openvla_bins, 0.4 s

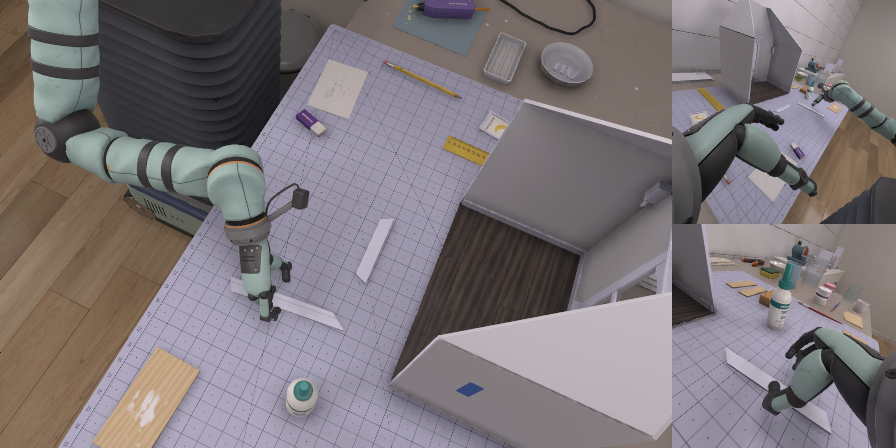R -80 111 821, 37 50 78, -21 86 -45, 25, tips 13 13 92, 13 65 92, 5 37 58. L 24 -430 922, -77 61 19, -56 -78 28, 81, tips 13 10 103, 18 -89 104, 3 -89 105. Camera 834, 10 -44 -89

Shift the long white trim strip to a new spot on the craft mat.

94 112 78 128 128 128 182 129 114 136 129 142 137 128 128 131 128 128 128 128 128 128 255 128 128 128 128 128 128 128 128 128
